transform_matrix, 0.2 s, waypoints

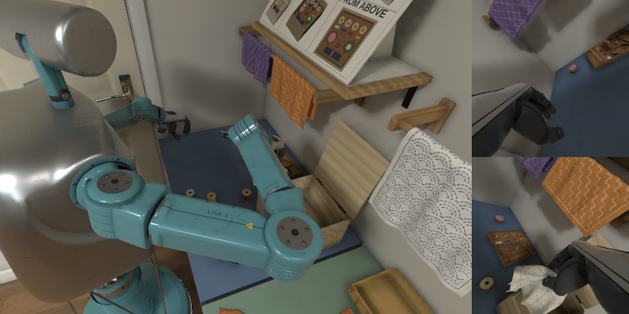R 504 -207 230, 8 0 -100, 100 6 8, 0, tips 12 41 123, 20 54 124, 4 58 126. L 452 234 108, 17 3 -98, -97 -15 -18, 29, tips 15 -25 125, 21 -70 125, 4 -69 125. Base. Camera 30 -611 807, 48 57 -67, 77 -63 2
right matrix: -0.058 0.995 0.078 0.504 0.998 0.058 0.005 -0.207 0.000 0.078 -0.997 0.230; gripper: 0.000; thumb: 0.012 0.041 0.123; index: 0.020 0.054 0.124; middle: 0.004 0.058 0.126
left matrix: 0.156 -0.973 0.173 0.452 -0.988 -0.153 0.027 0.234 0.000 -0.175 -0.985 0.108; gripper: 0.029; thumb: 0.015 -0.025 0.125; index: 0.021 -0.070 0.125; middle: 0.004 -0.069 0.125
base: 0.000 0.000 0.000

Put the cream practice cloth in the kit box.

right matrix: 0.029 0.995 0.095 0.513 1.000 -0.028 -0.012 -0.238 -0.009 0.095 -0.995 0.231; thumb: 0.020 0.074 0.106; index: 0.020 0.031 0.112; middle: 0.005 0.044 0.119
left matrix: 0.156 -0.973 0.173 0.452 -0.988 -0.153 0.028 0.234 -0.001 -0.175 -0.985 0.108
